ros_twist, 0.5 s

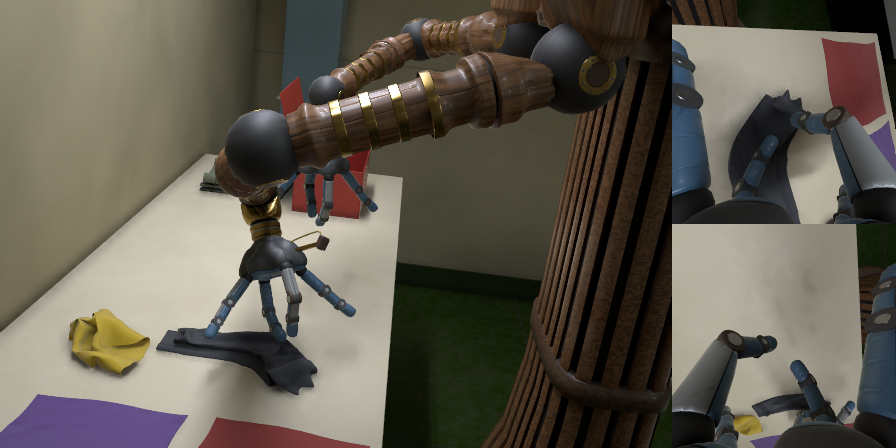R 481 -289 178, 0 1 -100, -44 90 1, 35, tips 0 -27 179, 143 0 160, 0 27 179, -143 0 161. L 482 89 77, -34 50 -80, -45 66 60, 33, tips 0 27 179, 144 0 160, 0 -26 179, -146 0 157. Base. Camera 330 1268 739, 6 -94 -35, -99 -10 9

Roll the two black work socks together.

right_twist: {linear: {x: 0.000, y: 0.000, z: 0.000}, angular: {x: 0.00, y: 0.00, z: 0.00}}
right_gripper: {position: 0.035}
right_thumb: {thumb_x: 0.000, thumb_y: 0.000, thumb_z: 0.000}
right_index: {index_x: 0.000, index_y: 0.000, index_z: 0.000}
right_middle: {middle_x: 0.000, middle_y: 0.000, middle_z: 0.000}
right_ring: {ring_x: 0.000, ring_y: 0.000, ring_z: 0.000}
left_twist: {linear: {x: -0.016, y: 0.019, z: 0.050}, angular: {x: -0.37, y: -0.27, z: 0.10}}
left_gripper: {position: 0.039}
left_thumb: {thumb_x: 0.000, thumb_y: 0.000, thumb_z: 0.000}
left_index: {index_x: 0.000, index_y: 0.000, index_z: 0.000}
left_middle: {middle_x: 0.000, middle_y: 0.000, middle_z: 0.000}
left_ring: {ring_x: 0.000, ring_y: 0.000, ring_z: 0.000}
cmd_vel: {linear: {x: 0.000, y: 0.000}, angular: {z: 0.000}}
